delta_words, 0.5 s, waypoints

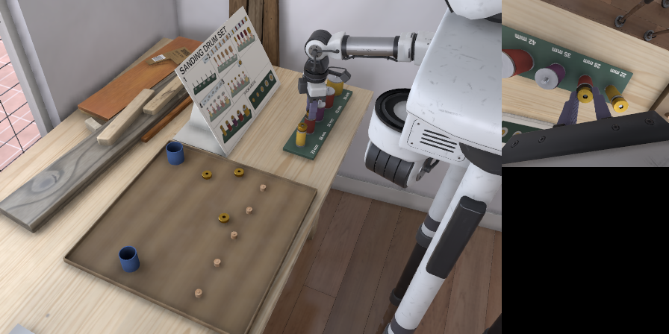R 190 860 1114, 0 100 0, 10 0 -99, 26. Base. Camera 952, 1 70 71, 100 -1 0

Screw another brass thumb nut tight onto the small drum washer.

R left 1 away 1 cw 14 open 15 B500500500
